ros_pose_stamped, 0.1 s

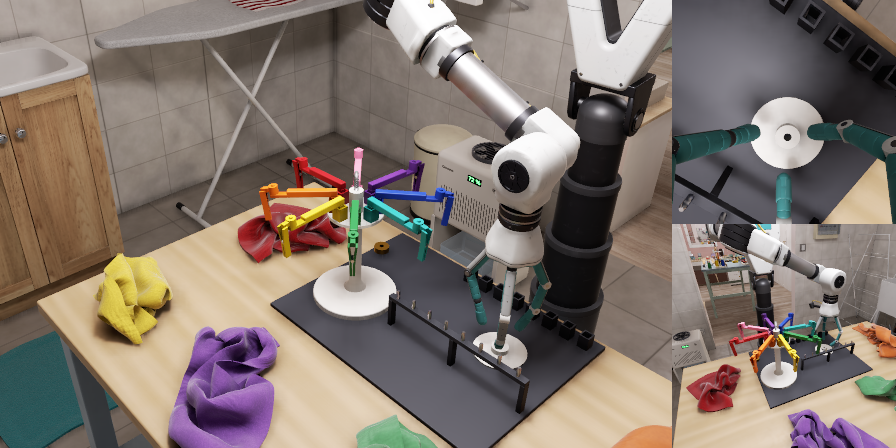R 508 107 57, -1 -1 -100, 0 100 -1, 52, tips 0 -32 200, 28 16 200, -28 16 200. Base. Camera 1308 514 803, -61 -58 -54, -69 72 0
pose: {position: {x: 0.5082, y: 0.1068, z: 0.0566}, orientation: {x: -0.001, y: -1.000, z: 0.004, w: 0.003}}
gripper: {position: 0.0517}
thumb: {thumb_x: 0.0000, thumb_y: -0.0324, thumb_z: 0.1997}
index: {index_x: 0.0279, index_y: 0.0159, index_z: 0.1996}
middle: {middle_x: -0.0280, middle_y: 0.0160, middle_z: 0.1997}
base: {forward: 0.0000, left: 0.0000, turn_left: 0.000}

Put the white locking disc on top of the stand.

pose: {position: {x: 0.5069, y: 0.1107, z: 0.0445}, orientation: {x: -0.001, y: -1.000, z: 0.002, w: 0.001}}
gripper: {position: 0.0514}
index: {index_x: 0.0277, index_y: 0.0158, index_z: 0.1996}
middle: {middle_x: -0.0279, middle_y: 0.0158, middle_z: 0.1996}
base: {forward: -0.0002, left: 0.0000, turn_left: 0.000}
